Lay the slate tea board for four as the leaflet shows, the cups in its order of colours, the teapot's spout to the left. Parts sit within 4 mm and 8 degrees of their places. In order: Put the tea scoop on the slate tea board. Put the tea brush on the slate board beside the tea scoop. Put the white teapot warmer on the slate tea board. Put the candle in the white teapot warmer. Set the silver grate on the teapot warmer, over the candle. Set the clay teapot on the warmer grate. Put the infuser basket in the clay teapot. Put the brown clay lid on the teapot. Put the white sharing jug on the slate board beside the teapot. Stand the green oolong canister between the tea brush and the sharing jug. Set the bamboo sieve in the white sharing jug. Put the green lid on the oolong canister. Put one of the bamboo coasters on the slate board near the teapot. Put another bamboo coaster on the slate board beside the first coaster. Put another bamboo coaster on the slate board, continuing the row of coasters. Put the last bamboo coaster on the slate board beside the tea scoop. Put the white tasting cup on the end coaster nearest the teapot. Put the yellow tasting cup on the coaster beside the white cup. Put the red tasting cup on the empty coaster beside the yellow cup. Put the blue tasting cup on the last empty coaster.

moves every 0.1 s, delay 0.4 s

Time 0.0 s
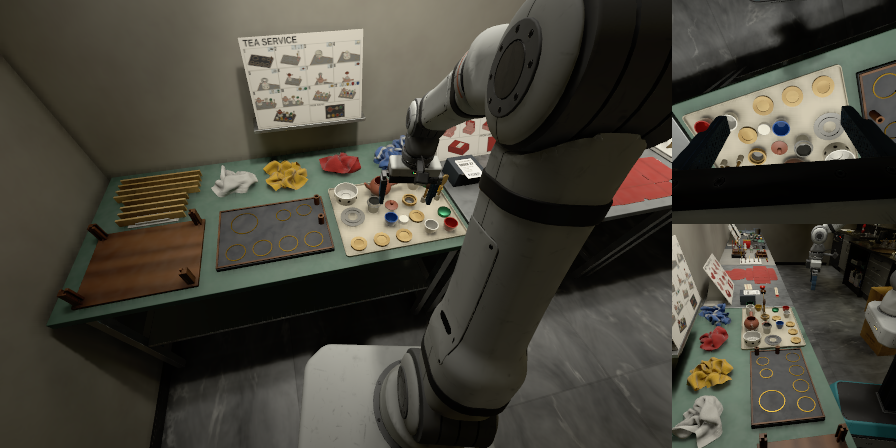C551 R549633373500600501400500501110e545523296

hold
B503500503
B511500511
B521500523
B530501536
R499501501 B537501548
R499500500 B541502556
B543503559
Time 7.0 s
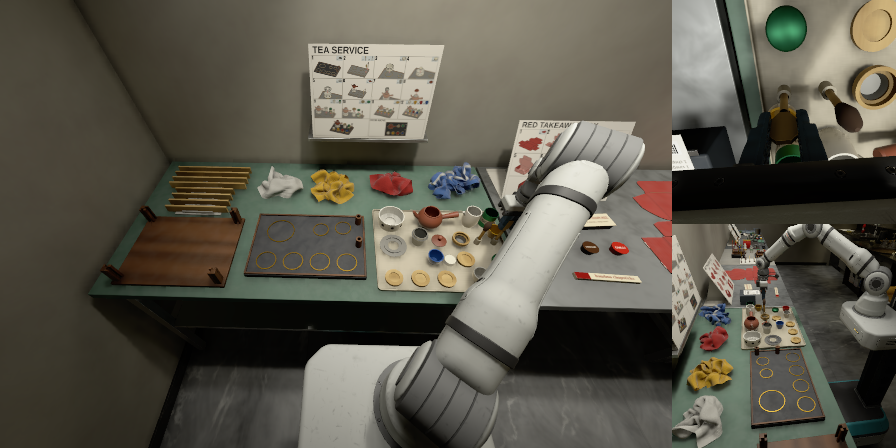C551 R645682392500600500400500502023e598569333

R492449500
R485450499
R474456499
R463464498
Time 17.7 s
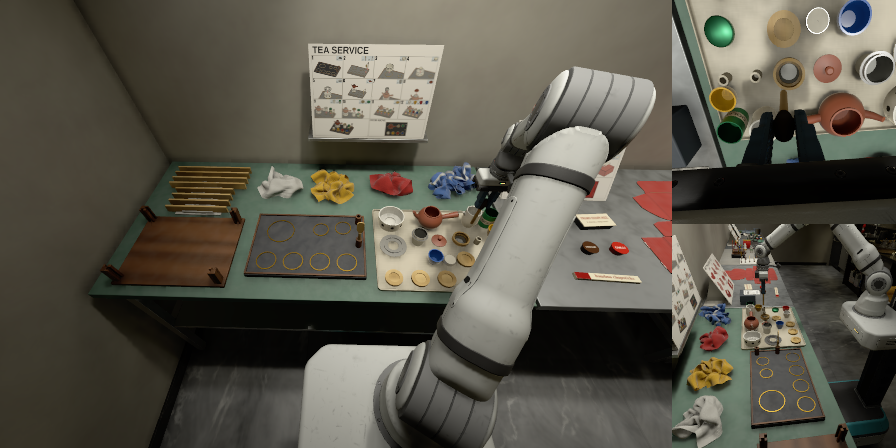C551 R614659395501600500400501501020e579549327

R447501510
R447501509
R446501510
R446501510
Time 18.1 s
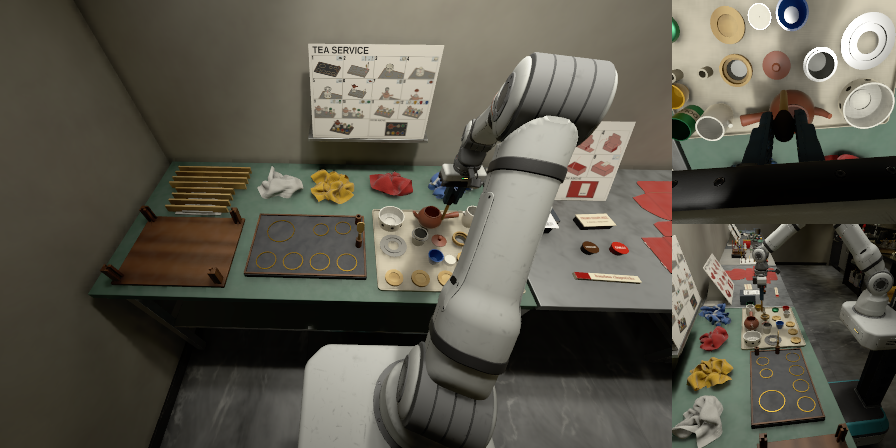C551 R593659398501600500400501501020e567545329

R446501510
R447501510
R447502510
R447502510
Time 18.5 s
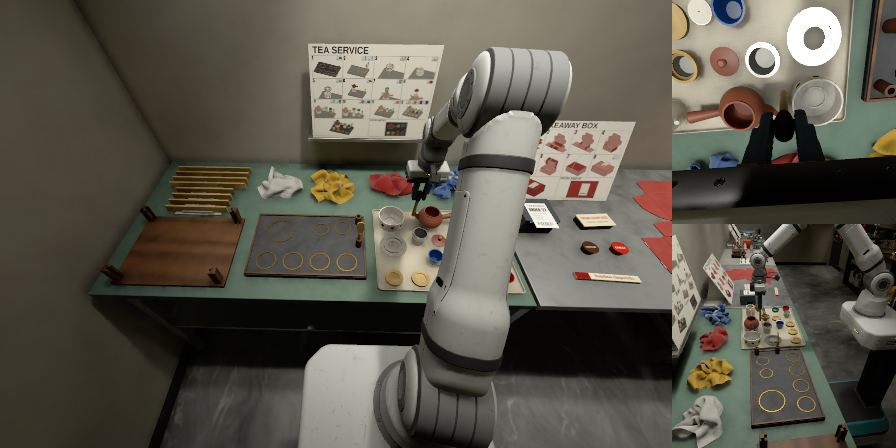C551 R566659403501600500400501501020e556544330

R448505509
R453509509
R467514506
R483516503
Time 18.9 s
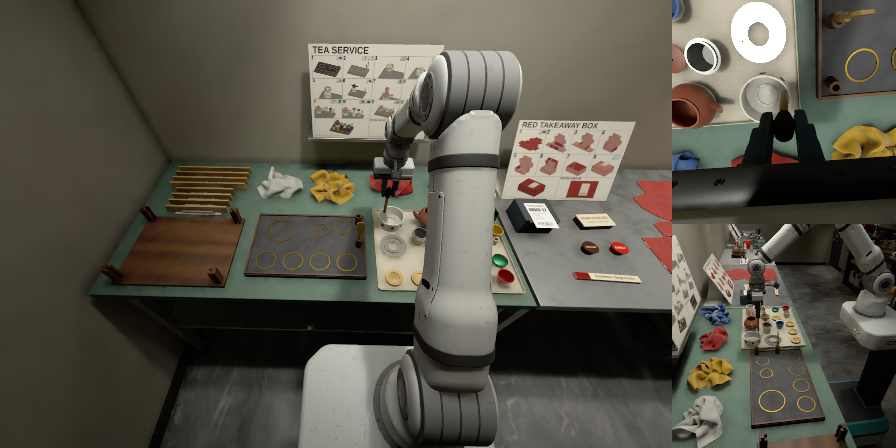C551 R543660407500600500400500501020e545545333

R494510501
R499503500
hold
hold
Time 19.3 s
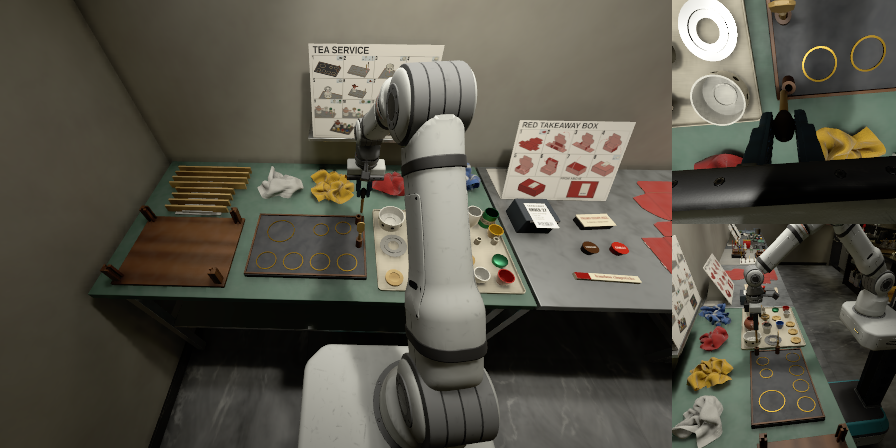C551 R525665410500600500400500501020e535550337

R500504500
R499509500
R499510500
R500508500
R501510499
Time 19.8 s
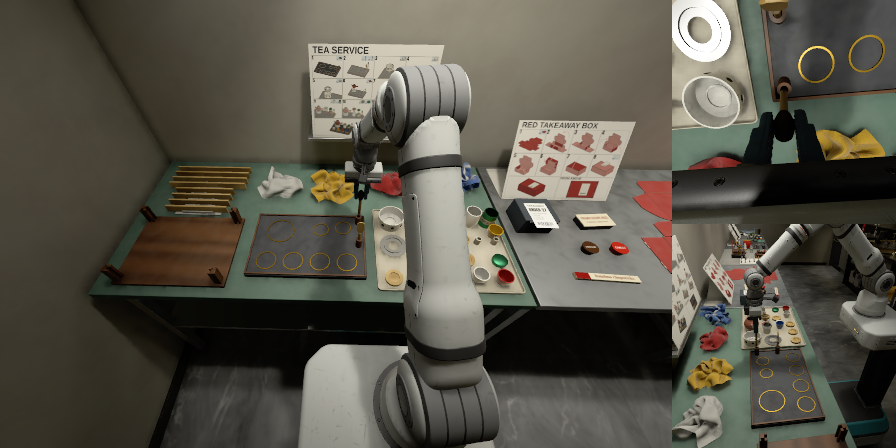C551 R524667410500600500400500501020e534551338

R500514500
R500518500
R500520500
R500515499
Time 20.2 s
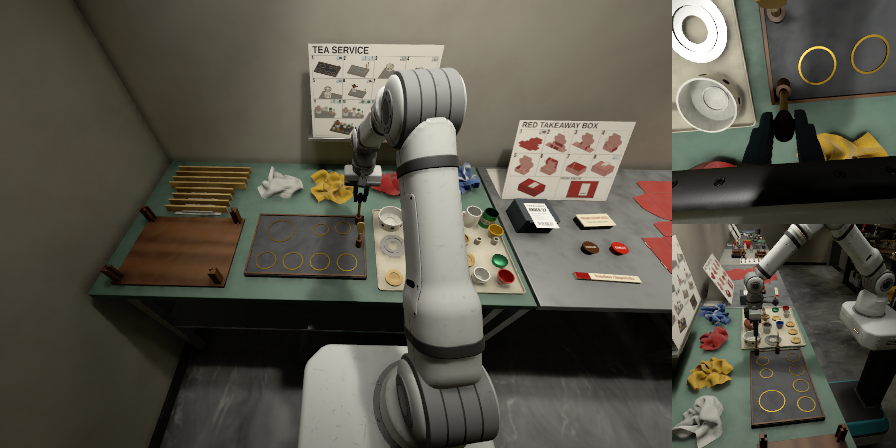C551 R524671411500600500400500501020e534553339

R500508500
hold
hold
R500502500499501500512
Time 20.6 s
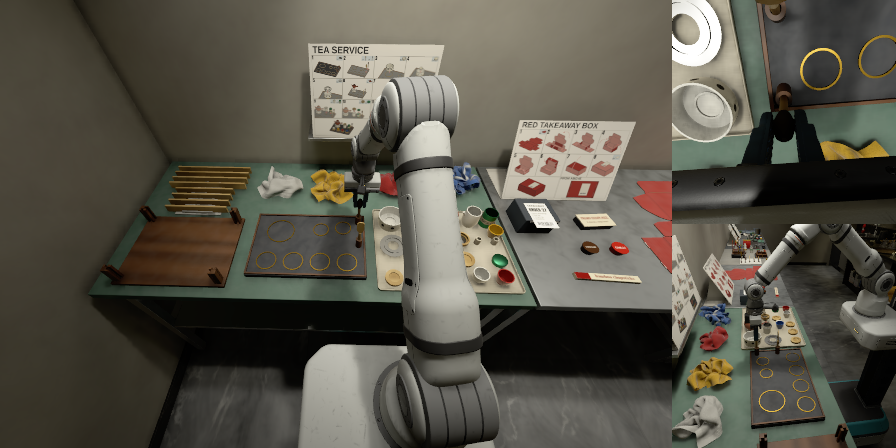C551 R524678410500600500400500501020e533557343

hold
hold
hold
hold
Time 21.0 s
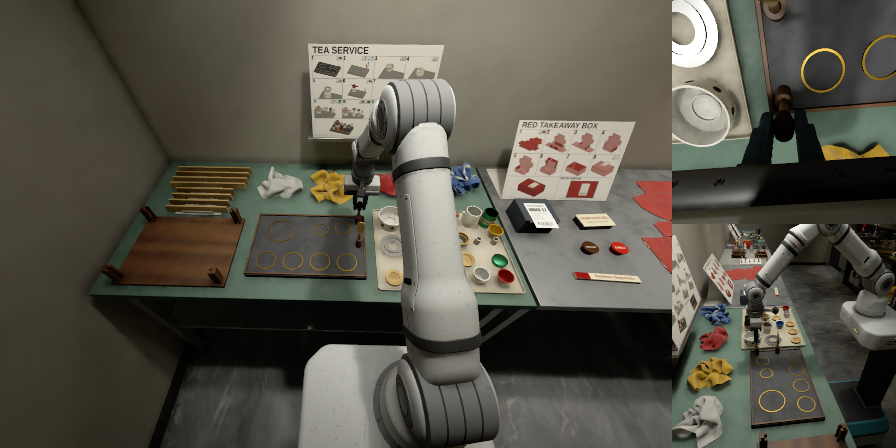C551 R524680411500600500400500501020e533558343

hold
hold
R500499500
hold
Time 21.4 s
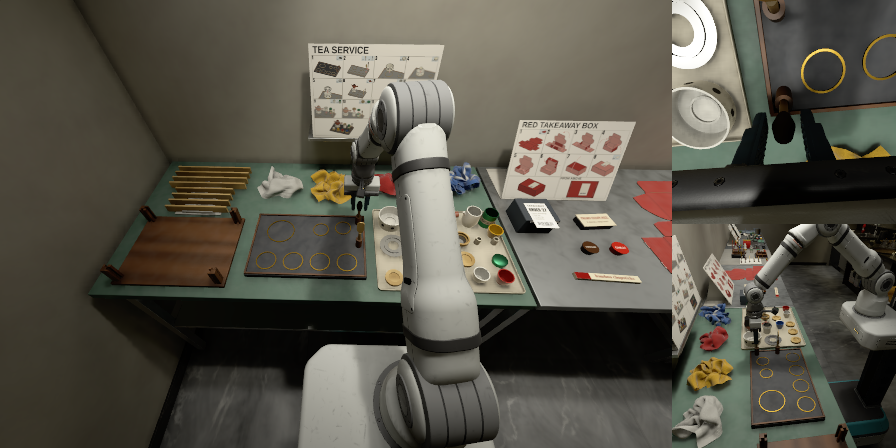C551 R524681411500600499400500502032e533559344

hold
hold
hold
hold
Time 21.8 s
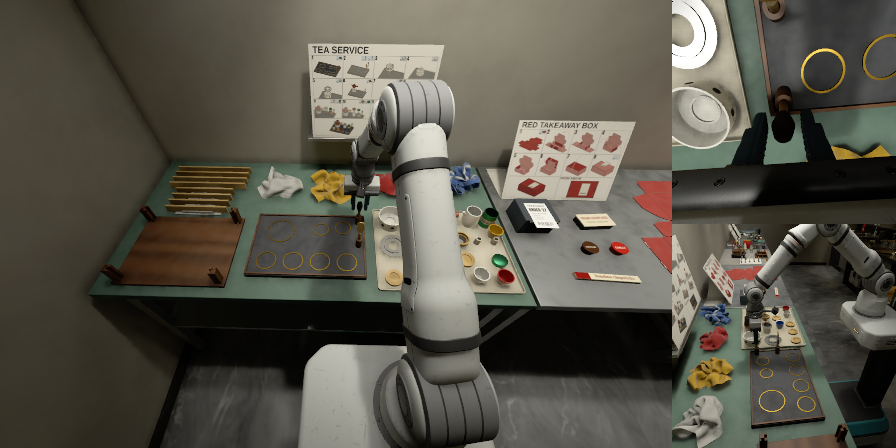C551 R524681411500600499400500502032e533559344

R501487500500498500500
R502473500500495500500
R506464500500494500500
R511464501500494500540
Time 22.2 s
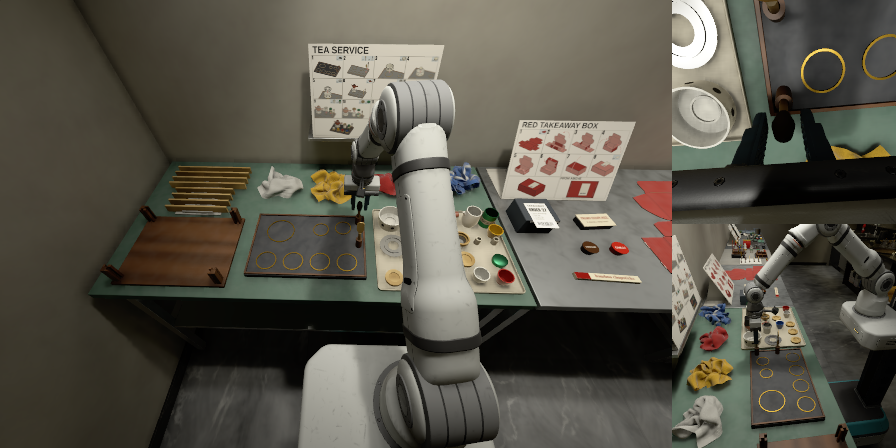C551 R524680411500600499400500502032e533558344

R520477502500493500540
R529493503500493500540
R538506504500493500540
R544514505500493500540
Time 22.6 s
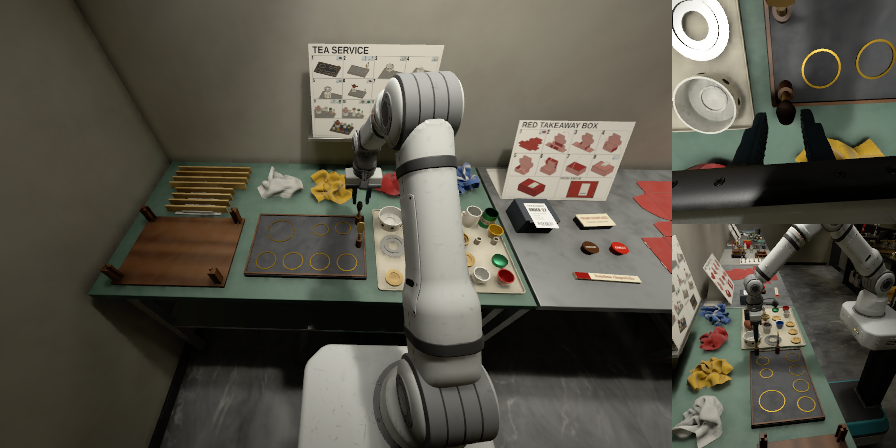C551 R525673411500600499400500497032e534553340

R543520504500493500540
R537525504500493500540
R525534502501493500540
R515541501501493500500
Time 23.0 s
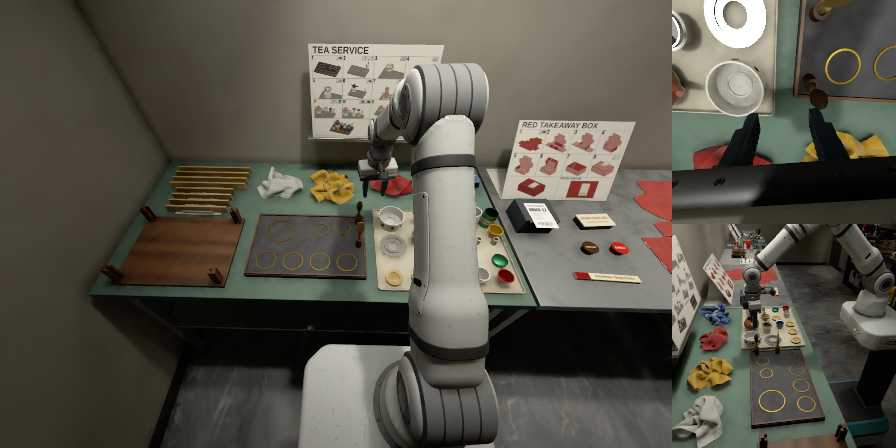C551 R538666412500600500401500486052e541551338

R507536500500493499500
R502526501500493499500
R500513500
hold
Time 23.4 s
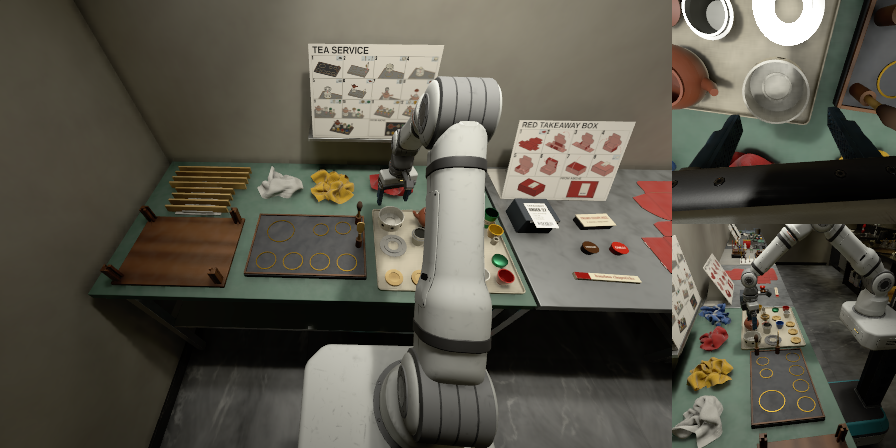C551 R553677414499600500403499475088e549558344

hold
hold
R499507500
R499515500
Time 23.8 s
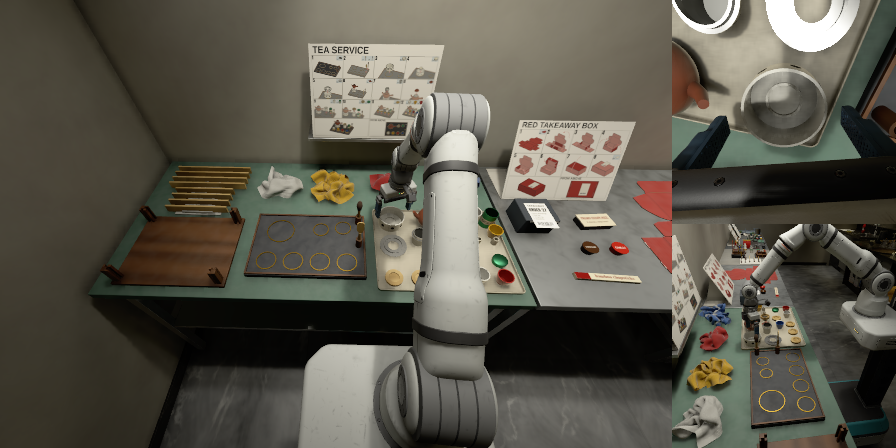C551 R555689414500600500406500467110e550565349

R499518500
R500517501
R500512500
R500507500
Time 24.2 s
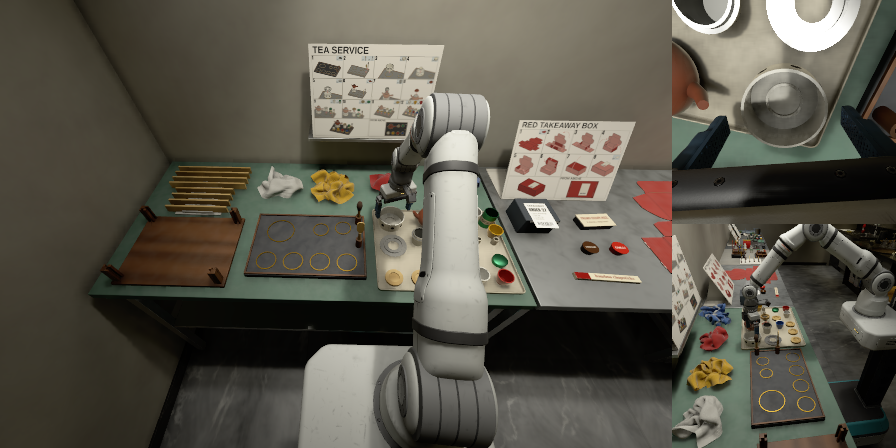C551 R555689414500600500406500467110e550566349

R500503500
hold
hold
R500499500501500500474
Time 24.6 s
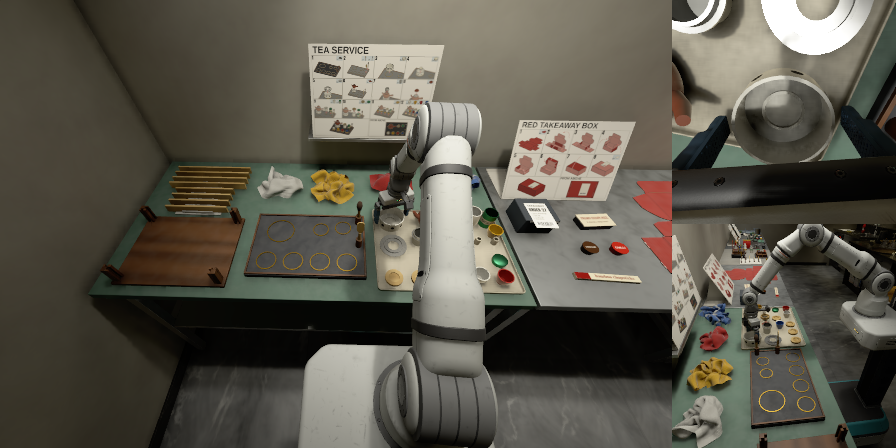C551 R555698414500600500406500467110e550571352

hold
R500500499
hold
hold
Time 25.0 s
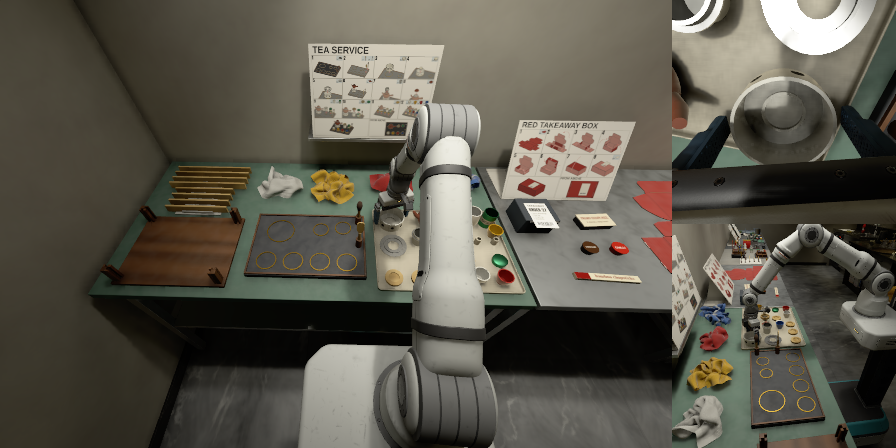C551 R555698414500600500406500467110e550571352

hold
hold
hold
R500488501
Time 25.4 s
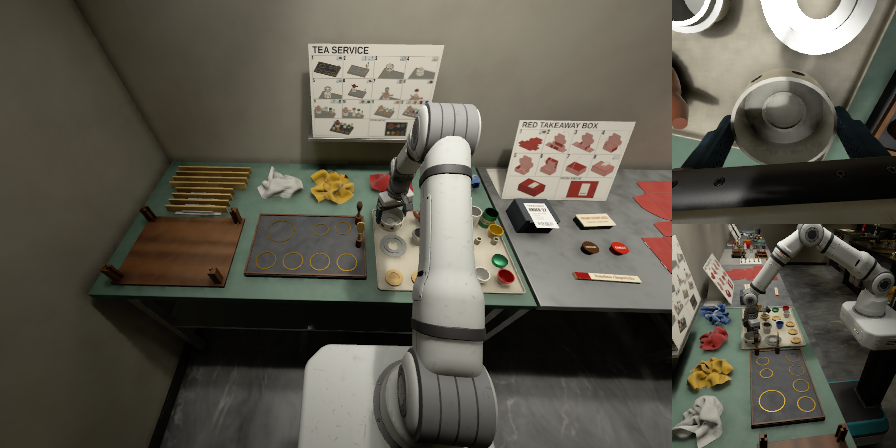C551 R555698414500600501406500467093e550571352

R498475504
R490469515
R480473524
R468483528499500500500
R458491526
R451496520
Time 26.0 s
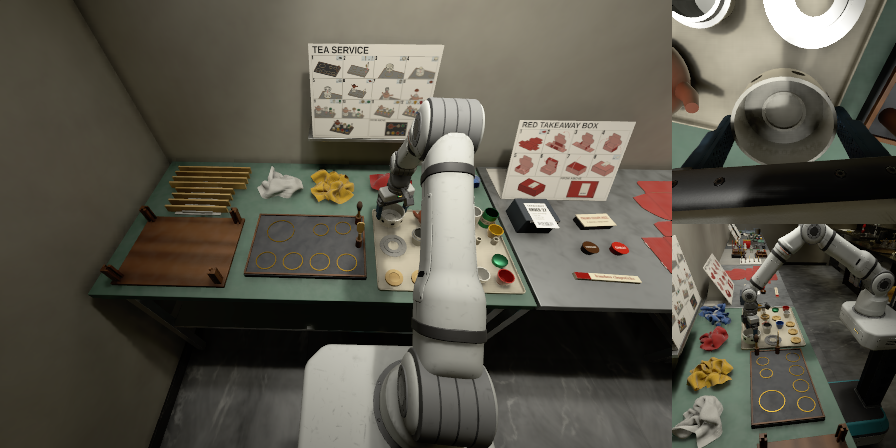C551 R554692416500600501406500467093e550568351

R448498514
R447500507
R446499503
R446499499
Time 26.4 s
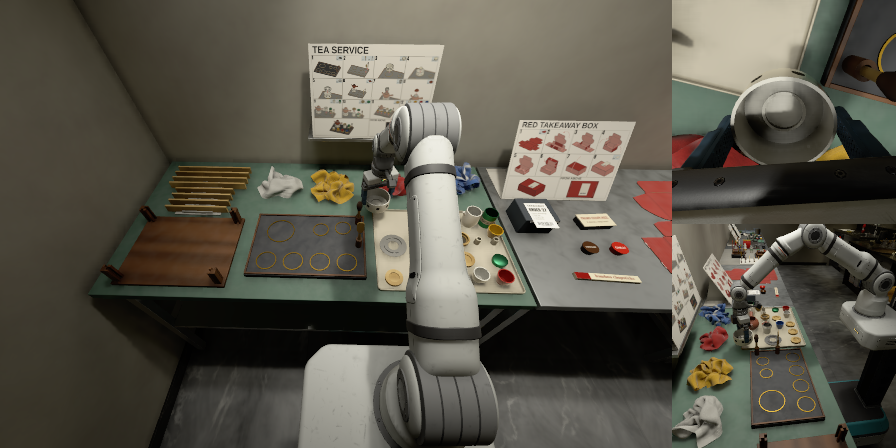C551 R539685427500600500406500467093e542571352

R446499496
R447499494
R447499493
R447499490
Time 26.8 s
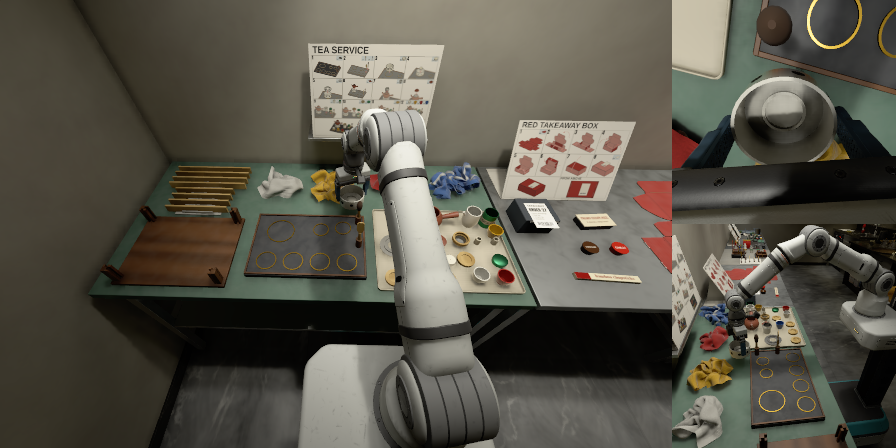C551 R515685429500600500406500467093e530575353

R447499487
R448498484
R450498481
R453499476
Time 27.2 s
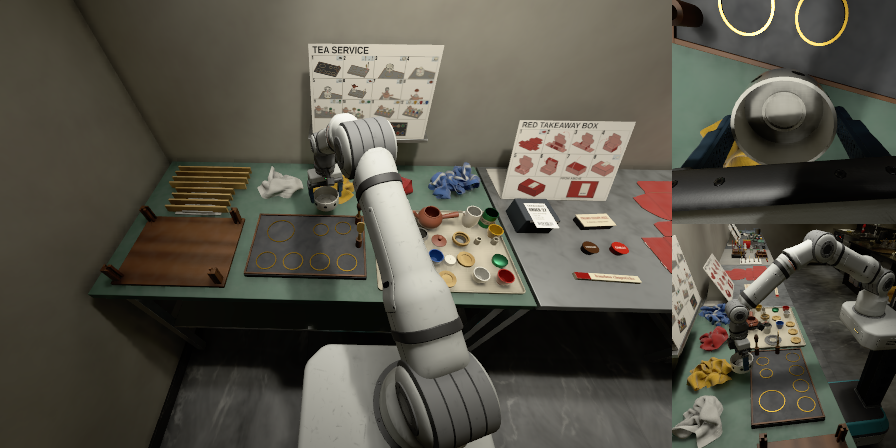C551 R494685427500600500406500467093e517578352

R456501470
R464503464
R473506461
R484511470
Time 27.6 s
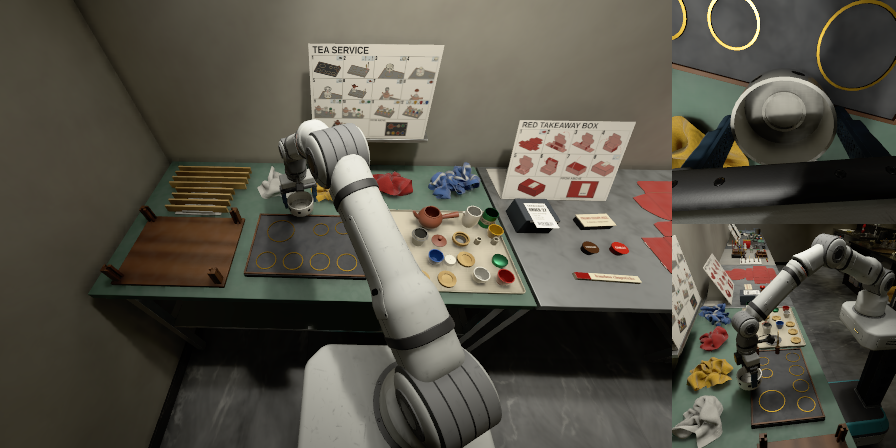C551 R472685420500600500406500467093e505579347

R493514483
R499511493
hold
R500499499
